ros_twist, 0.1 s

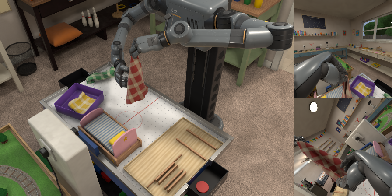R 460 -63 210, -11 99 1, 99 11 -1, 31, tips 17 23 123, 26 70 125, 6 70 125, -15 70 121. L 504 22 432, 9 -68 -73, -93 20 -30, 0, tips 15 -38 124, 24 -49 125, 6 -49 125, -13 -48 121. Base. Camera 1137 750 1070, -50 -52 -69, -70 72 -4

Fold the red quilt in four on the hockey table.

right_twist: {linear: {x: -0.006, y: 0.071, z: 0.004}, angular: {x: 0.01, y: 0.01, z: 0.08}}
right_gripper: {position: 0.031}
right_thumb: {thumb_x: 0.000, thumb_y: 0.000, thumb_z: 0.000}
right_index: {index_x: 0.000, index_y: 0.000, index_z: 0.000}
right_middle: {middle_x: 0.000, middle_y: 0.000, middle_z: 0.000}
right_ring: {ring_x: 0.000, ring_y: 0.000, ring_z: 0.000}
left_twist: {linear: {x: 0.000, y: 0.000, z: 0.000}, angular: {x: 0.00, y: 0.00, z: 0.00}}
left_gripper: {position: 0.000}
left_thumb: {thumb_x: 0.000, thumb_y: 0.000, thumb_z: 0.000}
left_index: {index_x: 0.000, index_y: 0.000, index_z: 0.000}
left_middle: {middle_x: 0.000, middle_y: 0.000, middle_z: 0.000}
left_ring: {ring_x: 0.000, ring_y: 0.000, ring_z: 0.000}
cmd_vel: {linear: {x: 0.000, y: 0.000}, angular: {z: 0.00}}
